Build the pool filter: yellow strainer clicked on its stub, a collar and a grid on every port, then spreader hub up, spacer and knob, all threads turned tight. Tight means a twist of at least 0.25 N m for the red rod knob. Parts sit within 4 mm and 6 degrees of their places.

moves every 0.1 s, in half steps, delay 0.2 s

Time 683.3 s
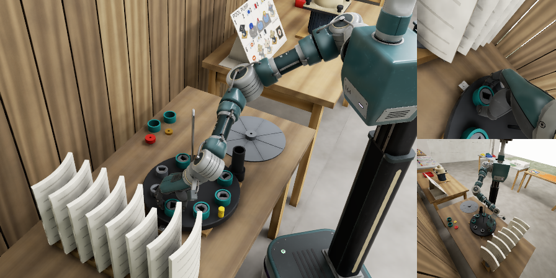C540 R478762472500600501403500524045t516515624i524574625m507575625r490543556l478542551e533688540

R502502500t500499500i500501500m500501500
R504498499t500499500i500502500m500502500
R504486499t500499500i500503500m500503500
R502470500t500498500i500503500m500503500
R506446497t499493500i500509500m500509500r500499504l500499503e486474511
R511426494500504500500t499490500i500512500m500512500r500499503e481468509
R517406491500512500500t499493500i500510500r500498506l501498506e482466503
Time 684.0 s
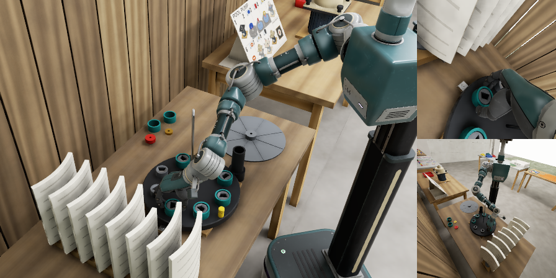C540 R479759472500600501403500524051t516512624i524577625m507578625r490543556l478542551e533687541

R521394490500518500500r500499504l500499503e483466497
R518390499500522500500l500500503e483462495
R512392510500526500500r500500502l500500502e481458497
R493400530500526500500r500500502e483460509
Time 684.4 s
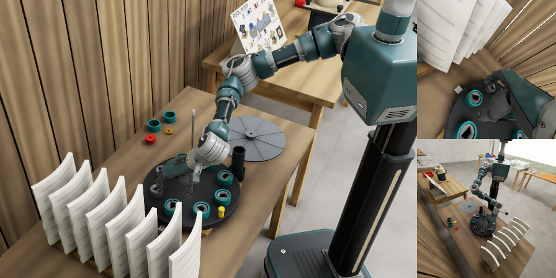C540 R481741471500600500405500531071t515504624i524589625m507590625r490541562l478540556e529680543

R474412549500524500500r500500502
R457430569500520500500r500500502l501500501
R447446580502518500500
R445462589502516500500
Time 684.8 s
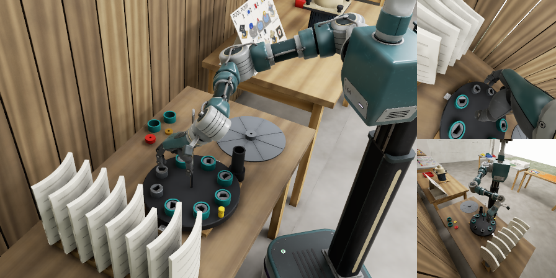C540 R480720477500600500412500548072t515503624i524590625m507590625r490541564l478540558e526672545

R447476593500514500500r500500501l500499501e502480555
R452488596500512500500e504482558
R457496599500512500500e508486557
R467508601500512500500
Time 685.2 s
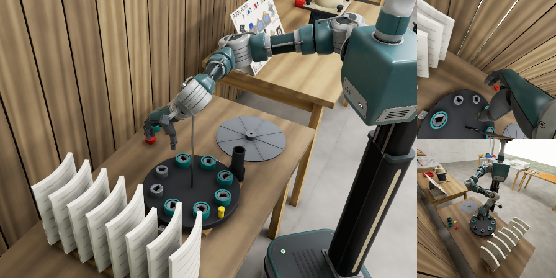C540 R468711495500600500418500558072t515503624i524590625m507590625r490541566l479539559e525667556

R476518604500512502500
R488532604500512502500
R498538602500510500500
R505544599500510500500e532508563
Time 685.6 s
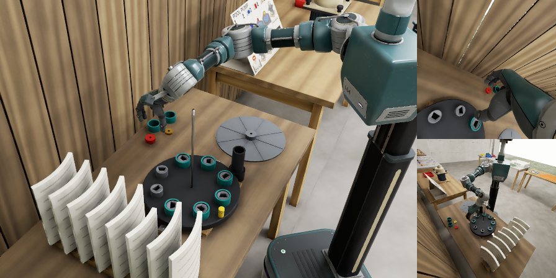C540 R460713517500600500424500565072t515503624i524590625m507590625r490540566l478539560e528666569

R511548598500512500500e533504561
R515552597500512500500
R519554594500510500500
R519554594500510502500
